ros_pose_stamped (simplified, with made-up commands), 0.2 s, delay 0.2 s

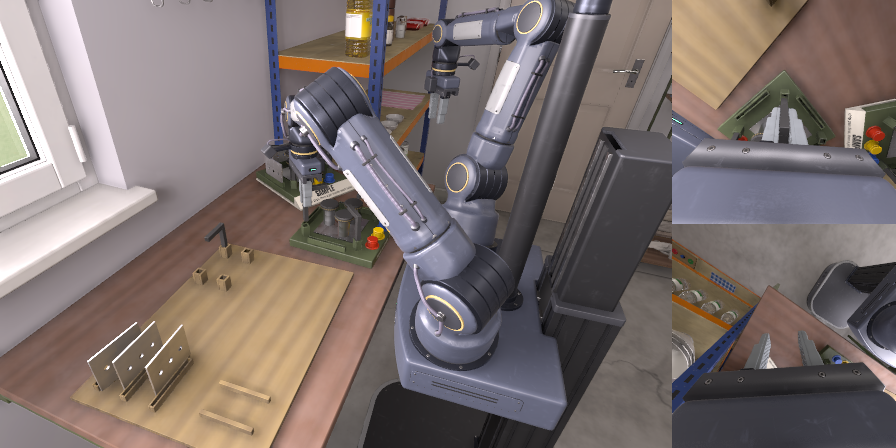R 191 -484 1113, 0 0 -100, -58 82 0, 40. L 449 -95 990, 0 0 -100, 64 -77 0, 11. Base. Camera 112 713 1482, 26 -80 -54, -95 -31 2
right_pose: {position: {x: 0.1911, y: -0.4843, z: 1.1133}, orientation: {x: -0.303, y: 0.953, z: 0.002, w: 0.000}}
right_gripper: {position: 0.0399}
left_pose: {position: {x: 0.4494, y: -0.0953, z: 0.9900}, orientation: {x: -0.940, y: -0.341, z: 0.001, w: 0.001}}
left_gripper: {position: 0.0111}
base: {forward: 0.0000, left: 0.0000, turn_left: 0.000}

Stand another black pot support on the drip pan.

right_pose: {position: {x: 0.1910, y: -0.4840, z: 1.1134}, orientation: {x: -0.303, y: 0.953, z: 0.001, w: 0.000}}
left_pose: {position: {x: 0.4498, y: -0.0950, z: 0.9861}, orientation: {x: -0.940, y: -0.340, z: 0.001, w: -0.002}}
left_gripper: {position: 0.0001}
base: {forward: 0.0001, left: 0.0000, turn_left: 0.000}
